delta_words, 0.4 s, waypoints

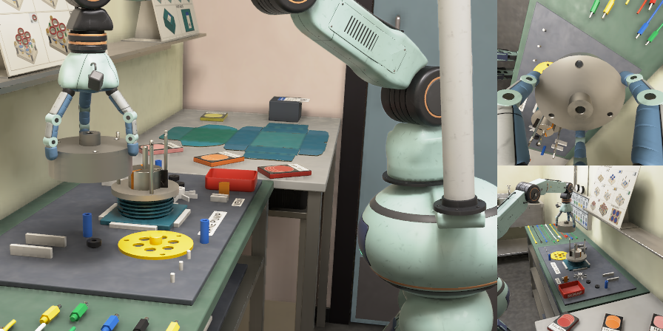R -249 250 1106, 0 100 0, -98 0 18, 127, tips 0 -71 148, 62 36 147, -62 36 147. Base. Camera 465, 1 24 97, 100 -3 0

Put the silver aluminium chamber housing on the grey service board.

R left 6 down 65 near 29 tipaway 0 close 15t500539499i449471494m551470495 B500500500
